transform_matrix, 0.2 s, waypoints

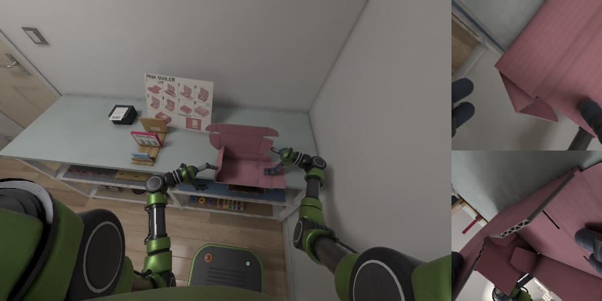R 580 -133 857, -2 88 -47, -61 -39 -70, 106, tips 0 -66 145, 12 50 148, -12 63 147. L 445 126 874, 30 -71 -64, 54 -42 73, 93, tips 0 56 145, 12 -54 147, -12 -54 146. Base. Head 7 54. Camera 103 9 1586, 58 7 -81, 12 -99 0
right matrix: 0.795 -0.606 -0.024 0.580 -0.268 -0.386 0.883 -0.133 -0.545 -0.695 -0.469 0.857; gripper: 0.106; thumb: 0.000 -0.066 0.145; index: 0.012 0.050 0.148; middle: -0.012 0.063 0.147
left matrix: 0.787 0.539 0.301 0.445 0.563 -0.424 -0.710 0.126 -0.255 0.728 -0.637 0.874; gripper: 0.093; thumb: 0.000 0.056 0.145; index: 0.012 -0.054 0.147; middle: -0.012 -0.054 0.146
base: 0.000 0.000 0.000
head: 0.121 0.948

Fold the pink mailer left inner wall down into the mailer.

right matrix: 0.824 -0.565 -0.048 0.577 -0.228 -0.409 0.884 -0.130 -0.519 -0.717 -0.466 0.853; gripper: 0.111; thumb: 0.000 -0.065 0.145; index: 0.012 0.063 0.147; middle: -0.012 0.064 0.147
left matrix: 0.717 0.637 0.284 0.441 0.557 -0.277 -0.783 0.109 -0.420 0.719 -0.553 0.870; gripper: 0.094; thumb: 0.000 0.057 0.146
head: 0.118 0.948
